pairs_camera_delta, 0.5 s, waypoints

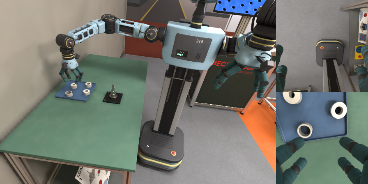R -381 -72 896, -8 82 57, 97 20 -15, 51, tips 19 -34 131, 19 34 131, -19 34 131, -19 -33 131. L 325 -17 507, -9 81 58, -97 -21 14, 112, tips 19 66 131, 19 -66 131, -19 -66 131, -19 66 131. Base. Camera 627, 10 -81 -58

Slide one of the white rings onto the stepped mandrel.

R: position x=-50 y=+49 z=+51 rotation rx=+0.1 ry=-0.4 rz=+0.8 grip=+1 thumb thumb_x=+0 thumb_y=+0 thumb_z=+0 index index_x=+0 index_y=+0 index_z=+0 middle middle_x=+0 middle_y=+0 middle_z=+0 ring ring_x=+0 ring_y=+0 ring_z=+0 | L: position x=+0 y=+0 z=+0 | base forward=+0 left=+0 turn_left=+0.0
